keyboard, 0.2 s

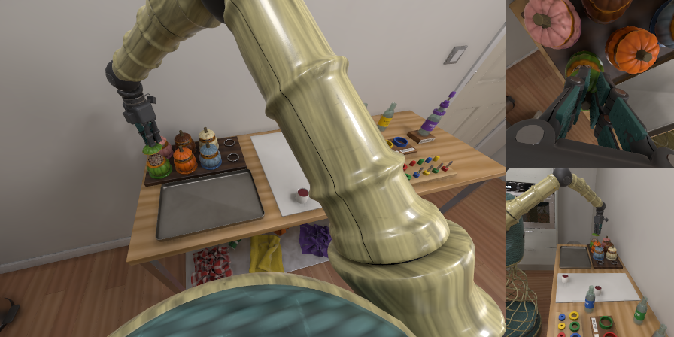R -380 441 593, 0 100 -1, 86 0 -51, 12. Base. Head -16 45. Camera 620, 0 71 70, 100 0 0

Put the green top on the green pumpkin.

> a5 f13 s1 x1
